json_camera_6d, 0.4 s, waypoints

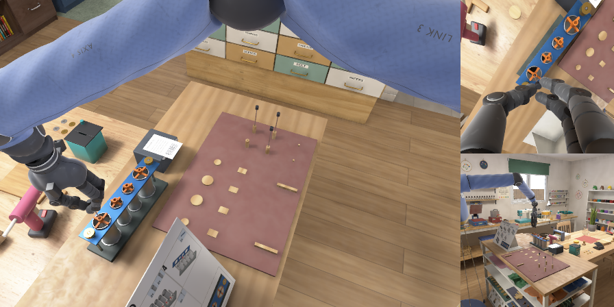R -351 122 773, 9 59 80, 98 -18 3, 0, tips 0 -12 176, 15 14 179, -15 7 176. Base. Camera 909, 2 -63 -77
{"arm": {"position": [-0.351, 0.122, 0.773], "rotation": [-0.163, -0.788, 0.593, 0.983, -0.183, 0.027], "gripper": 0.000, "thumb": [0.000, -0.012, 0.176], "index": [0.015, 0.014, 0.179], "middle": [-0.015, 0.007, 0.176]}, "base": [0.000, 0.000, 0.000]}

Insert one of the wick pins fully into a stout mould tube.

{"arm": {"position": [-0.352, 0.161, 0.821], "rotation": [-0.163, -0.788, 0.593, 0.983, -0.181, 0.028], "gripper": 0.000, "thumb": [0.000, -0.008, 0.174], "index": [0.015, 0.005, 0.175], "middle": [-0.015, 0.007, 0.176]}, "base": [0.000, 0.000, 0.000]}
